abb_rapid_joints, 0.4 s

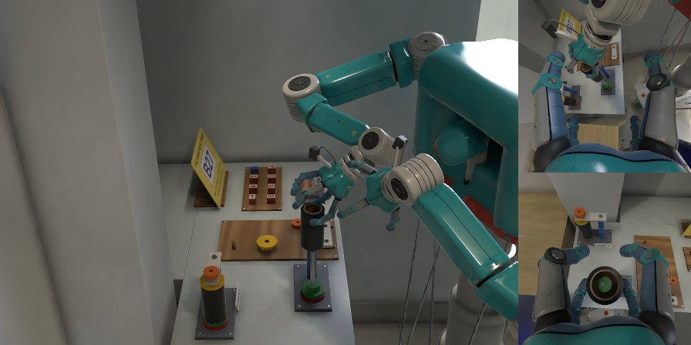R joints 70 31 -77 125 30 -116 -111, 432 -118 265, 71 -23 -67, -67 -52 -52, 65, tips 0 -36 123, 37 0 123, 0 42 123, -42 0 123. L joints 51 45 -33 123 -84 70 -88, 359 53 376, -5 -78 -63, -95 -16 27, 126, tips 0 73 123, 73 0 123, 0 -73 123, -73 0 123. Torso joints 516. Base. Camera 903 1018 1091, -26 -82 -51, -94 33 -4
T_ROB_R: MoveAbsJ [69.9,30.8,-77.2,124.6,29.6,-115.6,-111.1], vmax, fine, tool0;
T_ROB_R: g_MoveTo 65.0;
T_ROB_R: Set_thumb [0.0,-36.2,122.7];
T_ROB_R: Set_index [36.5,0.0,123.0];
T_ROB_R: Set_middle [0.0,42.2,123.3];
T_ROB_R: Set_ring [-41.9,0.0,123.5];
T_ROB_L: MoveAbsJ [50.8,45.4,-33.1,123.0,-84.3,70.3,-88.0], vmax, fine, tool0;
T_ROB_L: g_MoveTo 126.1;
T_ROB_L: Set_thumb [0.0,72.7,123.1];
T_ROB_L: Set_index [72.8,0.0,123.1];
T_ROB_L: Set_middle [0.0,-72.8,123.1];
T_ROB_L: Set_ring [-72.8,0.0,123.1];
Set_torso [515.6];
Set_base [0.0,0.0,0.0];

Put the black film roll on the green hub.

T_ROB_R: MoveAbsJ [73.6,29.1,-90.4,119.5,30.0,-107.6,-102.0], vmax, fine, tool0;
T_ROB_R: g_MoveTo 50.0;
T_ROB_R: Set_thumb [0.0,-36.4,122.8];
T_ROB_R: Set_index [36.6,0.0,123.1];
T_ROB_R: Set_middle [0.0,2.2,107.9];
T_ROB_R: Set_ring [-3.5,0.0,108.9];
Set_base [-0.1,0.0,0.0];
